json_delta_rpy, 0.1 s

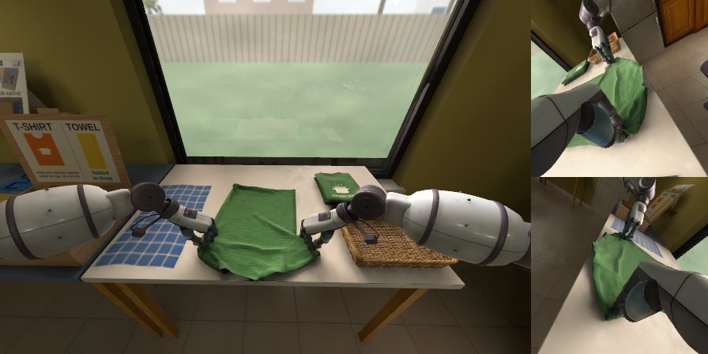R 605 -165 26, 0 1 -100, 26 96 1, 0, tips 18 52 153, 26 63 155, 6 60 155. L 613 220 25, -1 -1 -100, -17 99 -1, 0, tips 16 -46 154, 27 -64 155, 6 -66 155. Base. Head 0 35. Camera 233 0 581, 82 0 -57, 0 -100 0

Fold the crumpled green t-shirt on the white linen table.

{"right": {"position": {"x": -0.8, "y": -2.2, "z": 3.9}, "rotation": {"roll": 0.8, "pitch": 0.2, "yaw": 0.2}}, "left": {"position": {"x": 0.2, "y": 0.3, "z": 3.2}, "rotation": {"roll": -0.3, "pitch": 0.0, "yaw": 0.1}}}
